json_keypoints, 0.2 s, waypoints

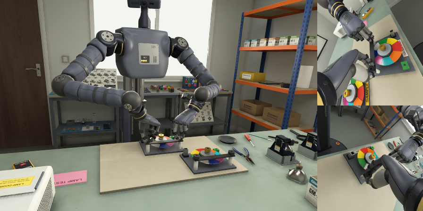R 404 -132 80, 0 0 -100, -28 96 0, 16, tips 13 30 124, 24 61 126, 6 63 125, -10 43 56, -22 42 51. L 437 22 80, 0 1 -100, -10 99 1, 16, tips 16 -31 124, 24 -62 125, 6 -63 125, -10 -43 56, -22 -41 51. Base. Camera 1148 -489 444, -85 47 -24, 47 88 3
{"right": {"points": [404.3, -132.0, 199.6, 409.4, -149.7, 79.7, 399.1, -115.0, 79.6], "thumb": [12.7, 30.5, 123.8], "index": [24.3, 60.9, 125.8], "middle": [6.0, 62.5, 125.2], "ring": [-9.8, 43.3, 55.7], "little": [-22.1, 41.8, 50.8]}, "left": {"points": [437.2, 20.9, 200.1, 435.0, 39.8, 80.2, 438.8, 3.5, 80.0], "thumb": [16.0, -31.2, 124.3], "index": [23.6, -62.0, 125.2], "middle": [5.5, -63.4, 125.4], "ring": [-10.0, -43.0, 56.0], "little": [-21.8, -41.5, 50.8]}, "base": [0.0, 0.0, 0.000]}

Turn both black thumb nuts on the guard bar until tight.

{"right": {"points": [404.1, -132.3, 201.6, 405.9, -143.0, 81.6, 402.7, -121.7, 81.6], "thumb": [22.5, 50.5, 116.8], "index": [21.8, 49.3, 121.3], "middle": [6.0, 53.0, 121.2], "ring": [-9.9, 42.9, 55.8], "little": [-21.4, 40.8, 51.9]}, "left": {"points": [436.7, 21.8, 200.1, 437.2, 32.6, 80.1, 436.6, 10.7, 80.1], "thumb": [15.1, -51.3, 117.3], "index": [21.7, -51.1, 121.3], "middle": [6.0, -54.2, 121.4], "ring": [-10.6, -43.1, 55.4], "little": [-21.3, -41.0, 51.6]}, "base": [0.0, 0.0, 0.001]}
